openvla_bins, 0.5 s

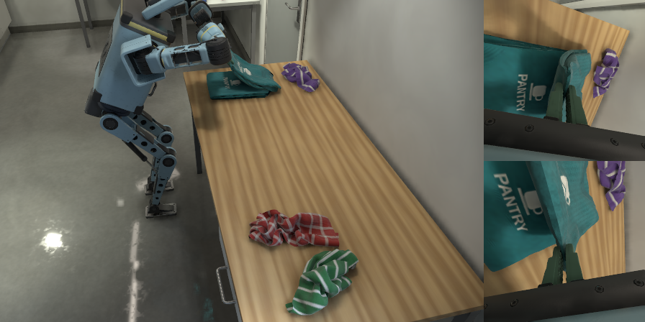R -58 -504 2048, 57 57 59, 80 -53 -27, 7. L -88 -625 2189, 57 57 59, 81 -52 -28, 7. Base. Camera 1893, 0 -77 -64

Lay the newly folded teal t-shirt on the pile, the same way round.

116 142 137 128 127 129 14 116 142 137 129 126 129 10 128 128 128
